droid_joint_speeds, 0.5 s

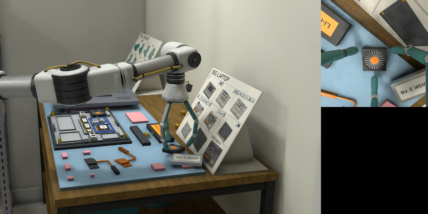R joints 111 40 -87 53 -91 98 -84, 751 -318 40, 0 0 -100, 12 -99 0, 75, tips 0 -44 199, 38 22 200, -38 22 199. Torso joints 162. Base. Camera 255 -1649 553, 31 91 -27, 95 -32 1

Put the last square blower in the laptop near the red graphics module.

[-0.03, 0.00, 0.00, 0.00, -0.01, -0.02, 0.00, 0.67, 0.000, 0.015, 0.000, -0.018, -0.011, 0.000, 0.016, -0.008, 0.001, 0.000, 0.000, 0.000, 0.000]
